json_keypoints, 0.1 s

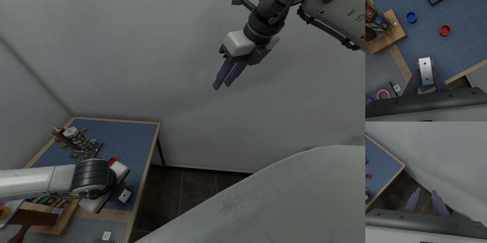R 428 -320 1135, 37 0 -93, 0 -100 0, 39. L 349 143 828, 16 13 -98, 64 -77 0, 37. Base. Head -25 48. Camera 141 -33 1361, 61 -28 -74, -42 -91 0
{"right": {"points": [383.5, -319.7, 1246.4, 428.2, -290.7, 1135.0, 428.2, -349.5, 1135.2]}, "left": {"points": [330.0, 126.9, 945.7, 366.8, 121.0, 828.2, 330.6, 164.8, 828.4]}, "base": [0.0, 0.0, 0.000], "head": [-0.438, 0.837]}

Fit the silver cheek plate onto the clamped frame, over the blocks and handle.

{"left": {"points": [330.4, 127.6, 947.7, 364.2, 125.6, 830.2, 334.1, 161.9, 830.4]}, "head": [-0.437, 0.837]}
